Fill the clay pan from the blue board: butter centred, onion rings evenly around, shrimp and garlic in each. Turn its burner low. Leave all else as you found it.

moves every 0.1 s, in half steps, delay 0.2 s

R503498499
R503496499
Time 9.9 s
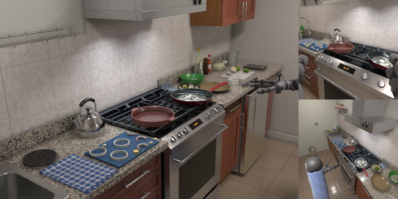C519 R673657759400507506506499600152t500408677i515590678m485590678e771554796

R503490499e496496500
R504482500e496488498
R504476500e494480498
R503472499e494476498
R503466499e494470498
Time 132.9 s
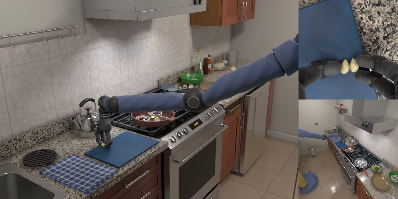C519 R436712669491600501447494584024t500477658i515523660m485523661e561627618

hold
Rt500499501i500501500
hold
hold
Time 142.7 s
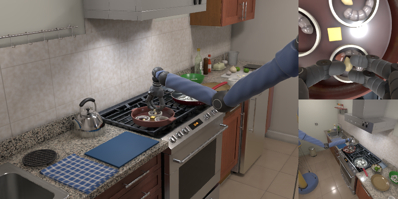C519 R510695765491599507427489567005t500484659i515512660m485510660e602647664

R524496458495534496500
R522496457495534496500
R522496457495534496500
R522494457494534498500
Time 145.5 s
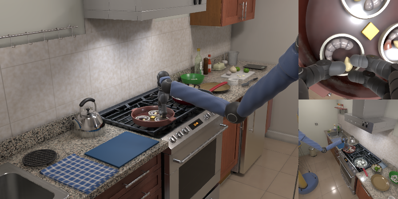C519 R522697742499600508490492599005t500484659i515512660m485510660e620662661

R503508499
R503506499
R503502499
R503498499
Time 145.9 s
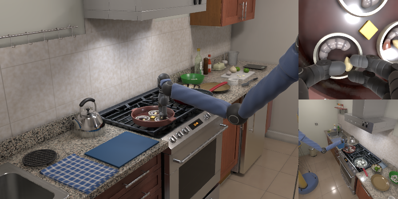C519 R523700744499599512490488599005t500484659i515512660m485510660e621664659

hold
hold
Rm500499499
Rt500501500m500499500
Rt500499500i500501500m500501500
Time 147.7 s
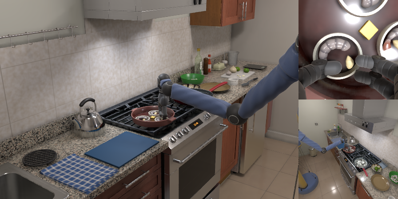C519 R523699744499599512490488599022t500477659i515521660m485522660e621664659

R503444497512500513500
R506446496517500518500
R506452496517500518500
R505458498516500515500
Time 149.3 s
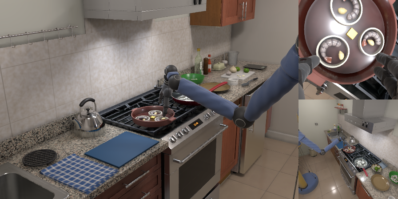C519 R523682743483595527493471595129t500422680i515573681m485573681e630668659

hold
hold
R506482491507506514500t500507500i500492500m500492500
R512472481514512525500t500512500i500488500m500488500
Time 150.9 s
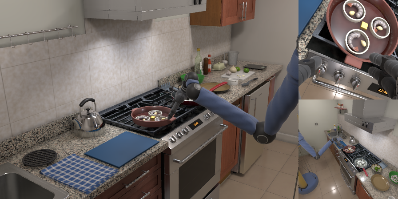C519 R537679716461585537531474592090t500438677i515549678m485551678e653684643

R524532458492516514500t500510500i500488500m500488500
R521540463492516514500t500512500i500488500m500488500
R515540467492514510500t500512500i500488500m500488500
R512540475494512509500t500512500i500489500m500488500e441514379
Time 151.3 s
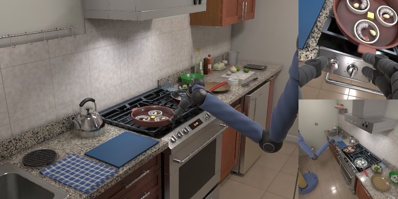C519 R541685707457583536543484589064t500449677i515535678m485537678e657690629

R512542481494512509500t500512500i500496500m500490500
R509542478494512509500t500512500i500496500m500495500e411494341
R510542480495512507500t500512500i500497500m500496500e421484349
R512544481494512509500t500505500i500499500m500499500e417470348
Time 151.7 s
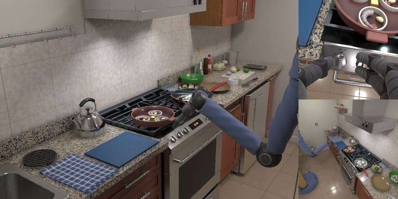C519 R544694702454582535552493585038t500464677i515524678m485524678e646694601

R512546481496512509500t500502499i500497499m500496499
R508530486498508506500t500503500i500499500m500499500
Rt500502500
R504498502503502499500t500503500i500499500m500499500
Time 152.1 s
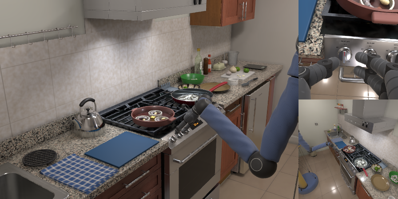C519 R545704698451580534558501581028t500472676i515522677m485521678e628688568

Rt500502500i500500501m500501500
Ri500499500m500499500
Rt500502500i500498500m500499500
Rt500501500i500499500m500499500
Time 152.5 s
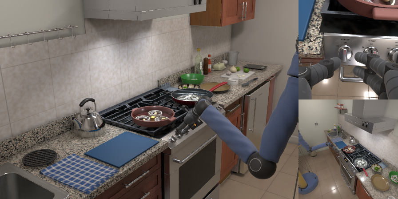C519 R546705698452580535559500581024t500475676i515522678m485521678e626686564

R499496497t500502499i500498499m500499499
Rt500501500i500501500m500501500
hold
Rm500502501
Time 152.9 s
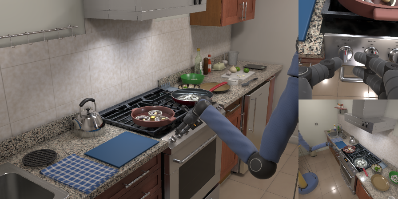C519 R545705698452580536559500581021t500477676i515520678m485520677e626687564

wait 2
R490512498
R478530500500498500500e464482477
R473534502e474486485
R480530507e480490492
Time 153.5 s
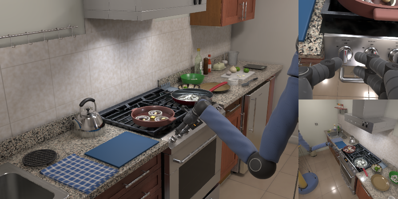C519 R544706698452580536559500581022t500477676i515521678m485521678e625686563

R488520508e477488493
R493514506e478490495
R497504503e487494499
Re493498501
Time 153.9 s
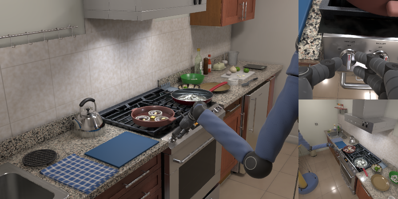C519 R539713700452580535558500581022t500477676i515521678m485521678e620683561

hold
hold
Rt500504500i500496500m500495500
hold
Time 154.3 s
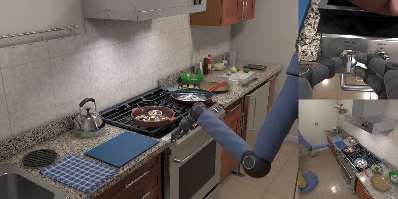C519 R539714700451580535558500581022t500477676i515521678m485521678e619683560

Rt500504500i500496500m500495500
Rt500504500i500496500m500494500
Rt500504500i500496500m500495500
Rt500504500i500496500m500499499
Rt500504500i500500501m500500499
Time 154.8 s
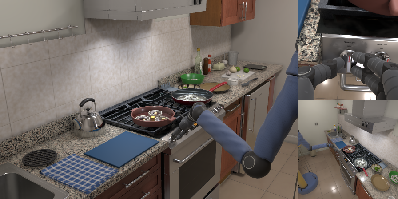C519 R539714700451580535558500581013t500481676i515517678m485516678e619683560

Rt500500499i500499500m500497499
Rt500507497i500493497m500491497
Rt500514493i500487494m500484494
Rt500519491i500483493m500481493
hold
R502494496506490496500m500483493
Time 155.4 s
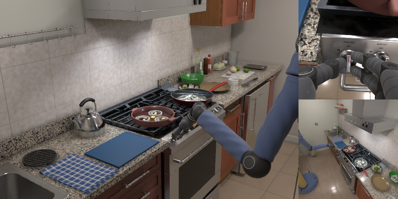C519 R539714701451580535558500581006t500485676i515514678m485514678e619683560

R502494496515472489500i500485494
R503494497529452482500
R503494499542434472500i500483493m500486494
R503494499546422467500
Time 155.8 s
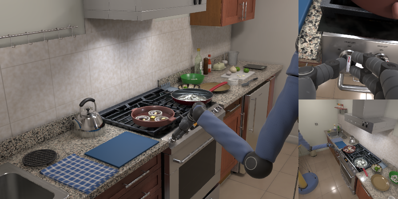C519 R539714701452580535551493586005t500486675i515515678m485512678e622685562

R503494499548416466500
R503494499548416466500
R503492499548418466500
R502492501548418466500
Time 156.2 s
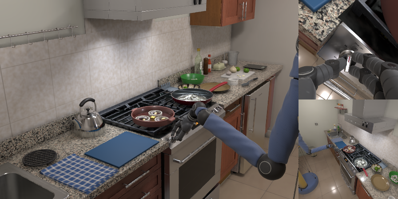C519 R539714700452580535497458591005t500486675i515515678m485511678e641693572

R502492501548418466500
R502492501548418466500
R502492501548418468500
R499492502548418466500
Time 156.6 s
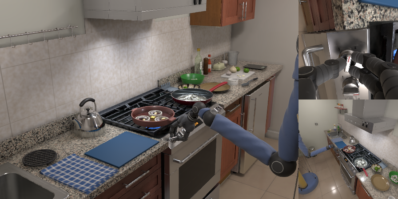C519 R539714700452580535438440552005t500485676i515515678m485511678e659697587

R499490502548418466500
R501490503548418466500
R499490502548418466500
R499490502548418466500
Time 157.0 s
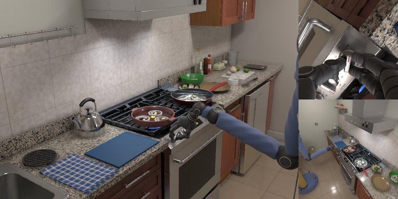C519 R539714700452580536412454486005t500485676i515514678m485511678e672698604

R498488504548416466500
R498488504548418466500
R497488503548418466500
R497488503542428472500e527446619
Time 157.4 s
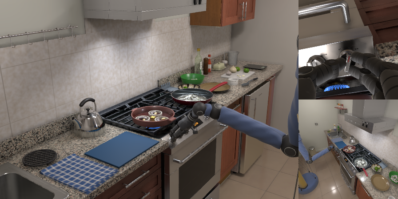C519 R539715700452580536432492427005t500485676i515514678m485511678e685693627

R497488503531444478500e516454588
R496488500520466487500e505468556
R496488500509486495500e498486527
R496488500502496501500e493498508
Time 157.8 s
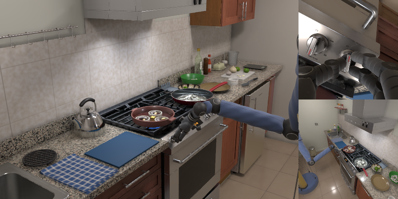C519 R540715700452580535478528407005t500485676i515515678m485511678e693682652

hold
hold
R496488500504494500500i500482492m500488495
R496488500507490499500
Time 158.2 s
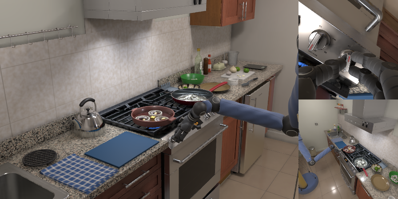C519 R540715700452580535485532406005t500485676i515515678m485511678e694680655

R496488500508488497500
R496488500506490496500
R496488500504494500500
hold
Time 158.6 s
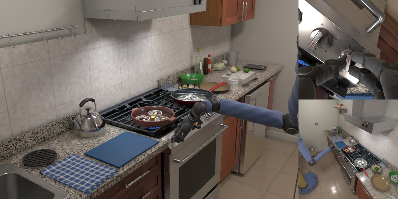C519 R540715700452580535492536407005t500485676i515515678m485511678e695678659

hold
R496486500t500514494i500486494m500491496
Rt500505498i500495498m500497499
R498484499t500499500i500501500m500501500
R499482497t500498500i500502500m500502500
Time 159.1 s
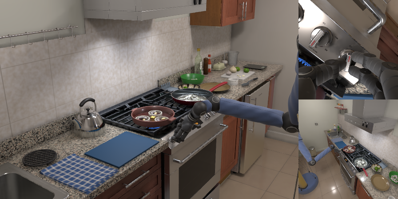C519 R540715700452580535495537407006t500485676i515515678m485511678e695677660

R502476494t500497500i500503500m500503500
R512472492t500496500i500503500m500504500
R521462485497502501500t500487501i500511500m500514500
R526452483495508502500t500481501i500517500m500520500e481532447
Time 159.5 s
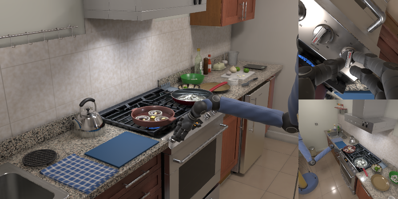C519 R540712699451580535494538408011t500482676i515518678m485514678e695677660

R522440483491516507500t500485501m500518500e454546421
R517436485485524509500t500491500
R513438488483528510500
R512444492482530512500e385534421
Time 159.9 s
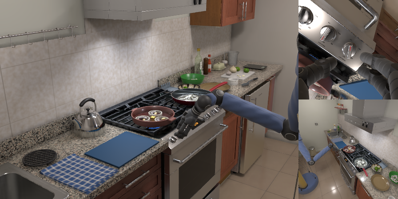C519 R545702696450580535486533406046t500465677i515534678m485533678e692683649

R509460495485524509500e443498507
R506472500489518506500e505464588
R506482500492514503500e540444626
R506490500495508502500e530456592
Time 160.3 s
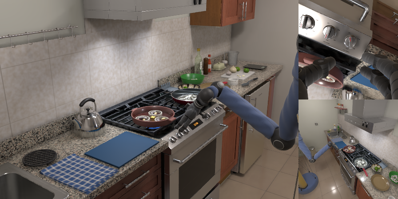C519 R546692695450579535467520408050t500463677i515536678m485535678e675690635

Re508480538
hold
hold
hold
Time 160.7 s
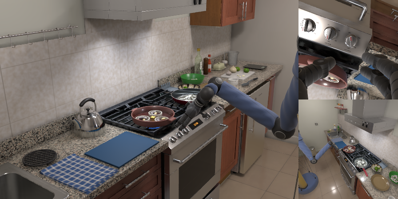C519 R547691695451580535462517409050t500463677i515536678m485535678e681682652

hold
hold
hold
hold
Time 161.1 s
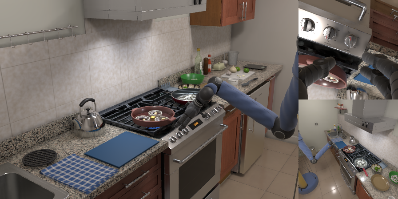C519 R547691695451580535463517409050t500463677i515536678m485535678e680682652

hold
hold
hold
hold
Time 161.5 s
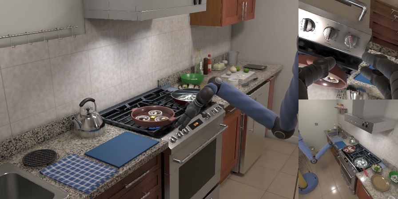C519 R547691695451580535463517409050t500463677i515536678m485535678e680682652

hold
hold
hold
hold
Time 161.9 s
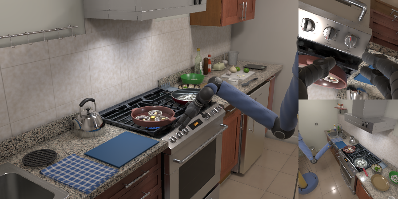C519 R547691695451580535463517409050t500463677i515536678m485535678e680682652

done
